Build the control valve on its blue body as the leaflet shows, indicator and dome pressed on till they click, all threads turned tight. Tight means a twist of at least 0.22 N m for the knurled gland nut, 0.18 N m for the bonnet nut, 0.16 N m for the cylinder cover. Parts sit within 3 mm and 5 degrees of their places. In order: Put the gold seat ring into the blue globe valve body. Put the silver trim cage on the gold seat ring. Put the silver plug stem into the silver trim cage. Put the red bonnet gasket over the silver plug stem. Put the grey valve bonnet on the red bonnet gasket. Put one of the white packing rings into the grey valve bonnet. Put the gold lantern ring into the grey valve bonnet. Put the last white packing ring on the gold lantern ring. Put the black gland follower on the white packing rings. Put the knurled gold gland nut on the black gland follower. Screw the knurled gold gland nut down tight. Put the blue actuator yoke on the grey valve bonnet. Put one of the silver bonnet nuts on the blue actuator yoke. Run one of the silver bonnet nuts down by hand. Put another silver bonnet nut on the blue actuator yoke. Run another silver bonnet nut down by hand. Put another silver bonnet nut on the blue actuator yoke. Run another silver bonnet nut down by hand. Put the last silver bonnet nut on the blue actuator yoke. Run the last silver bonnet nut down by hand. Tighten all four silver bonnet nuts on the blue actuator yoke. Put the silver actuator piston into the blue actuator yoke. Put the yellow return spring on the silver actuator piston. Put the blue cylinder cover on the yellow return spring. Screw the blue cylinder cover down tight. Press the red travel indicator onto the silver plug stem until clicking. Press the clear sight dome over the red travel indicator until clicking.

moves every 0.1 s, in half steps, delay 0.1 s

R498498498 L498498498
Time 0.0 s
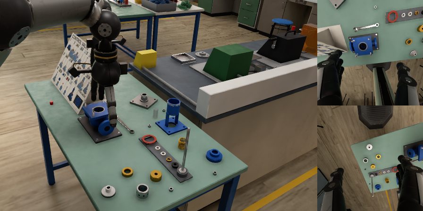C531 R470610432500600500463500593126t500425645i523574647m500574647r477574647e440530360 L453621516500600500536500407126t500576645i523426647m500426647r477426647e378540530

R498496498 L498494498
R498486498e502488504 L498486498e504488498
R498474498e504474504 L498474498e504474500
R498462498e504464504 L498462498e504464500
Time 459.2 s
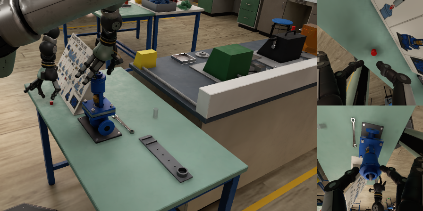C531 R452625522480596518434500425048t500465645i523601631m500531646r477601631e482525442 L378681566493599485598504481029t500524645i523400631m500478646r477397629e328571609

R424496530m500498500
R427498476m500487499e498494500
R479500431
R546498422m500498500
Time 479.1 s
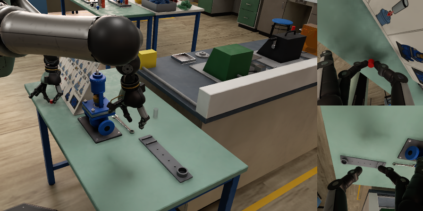C531 R489643466512598514424500565038t500472645i523603629m500527646r477603629e481546387 L380687569494598483598503481011t500518644i523408638m500489646r477406636e331573608

L500488500r500497498
hold
hold
Lt500497499i500498498m500504499
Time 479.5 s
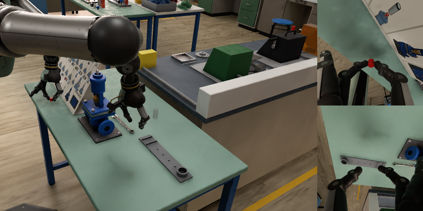C531 R489643466512598514424500565038t500472645i523603629m500527646r477603629e481546387 L380684569493598483598503481012t500518645i523406637m500489646r477408638e330572609

hold
L508488490
L527468477
L542452468
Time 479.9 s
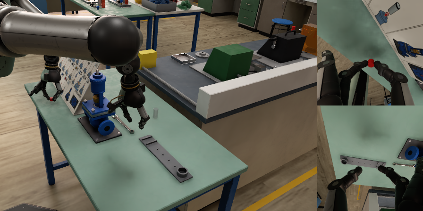C531 R489643466512598514424500565038t500472645i523603629m500527646r477603629e481546387 L381683568493598483598503481012t500518645i523408638m500488647r477406636e331572609

L546448466
L546446464e558482501
Re504492508 L548442462e562476499
L554436461
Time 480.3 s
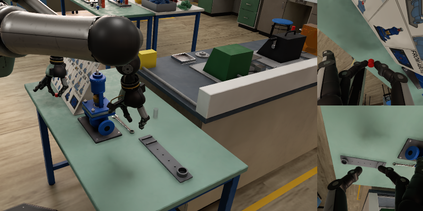C531 R489643466512598514424500565038t500472645i523603629m500527646r477603629e481546387 L391672561493598483598503481012t500518645i523409639m500488647r477406636e341569609

L558428457
L560424457e575458490
L558422457500500498500e573438487
L560420459e571422481
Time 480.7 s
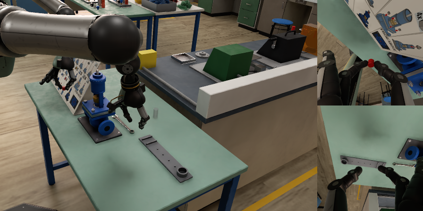C531 R489643466512598514424500565038t500472645i523603629m500527646r477603629e481546388 L403657552494598483598503481012t500518645i523409639m500488647r477406636e355562608

L558418461498500500500e561428479
L556418463498500500500e555430473
L556418465e552426466
L556418465e548434464
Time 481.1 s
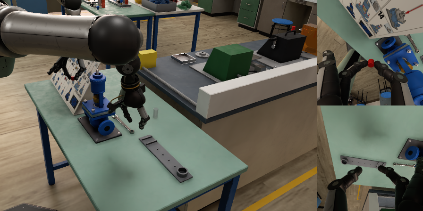C531 R489643466512598514424500565038t500472645i523603629m500527646r477603629e481546387 L417639543495598483598502481012t500518645i523409639m500488647r477406636e369546603

L558418465e544444464
L562420463e546434452
L566428459e549438446
L570446453e557460445
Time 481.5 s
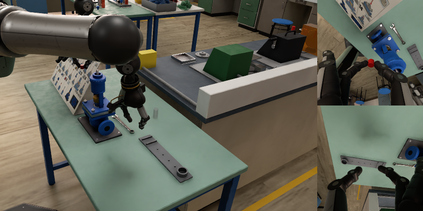C531 R489643466512598514424500565038t500472645i523603629m500527646r477603629e481546387 L430622536494598483598502481012t500518645i523409639m500488647r477406636e379531594

L575468450
L560490459
L527510479
L504514496
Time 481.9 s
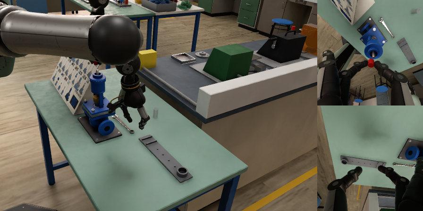C531 R489644466512598514424500565038t500472645i523603629m500527646r477603629e481545388 L446614525494598483598503481012t500518645i523409639m500488647r477406636e392525582

R494496504 L494506502
hold
hold
hold
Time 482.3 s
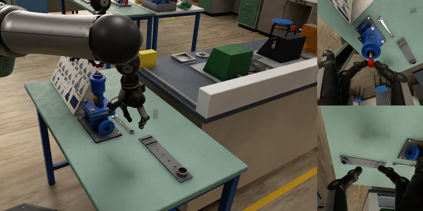C531 R489643467512598514424500565038t500472645i523603629m500527646r477603629e481545388 L446616525494598483598502481012t500518645i523409639m500488647r477406636e393526582

hold
hold
hold
hold
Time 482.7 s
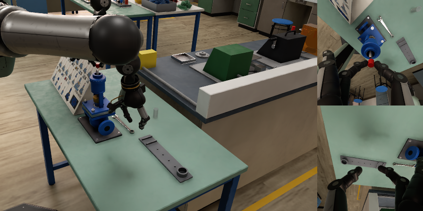C531 R489644466511598514424500565038t500472645i523603629m500527646r477603629e481545388 L447616525494598483598502481012t500518645i523409639m500488647r477406636e393526582

hold
hold
hold
L496498502
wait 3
